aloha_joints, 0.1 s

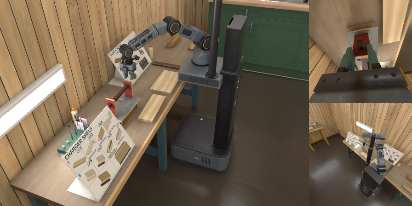R joints -52 49 63 1 68 -37, 422 463 227, -1 2 -100, -100 2 1, 32. Torso joints 561. Base. Camera -458 1923 1305, 34 -71 -61, -91 -40 -5
[-0.902, 0.852, 1.092, 0.016, 1.190, -0.653, 0.35, 0.561, 0.000, 0.000, 0.000]

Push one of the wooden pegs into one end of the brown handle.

[-0.885, 0.829, 1.130, 0.026, 1.172, -0.648, 0.31, 0.561, 0.000, 0.000, 0.000]
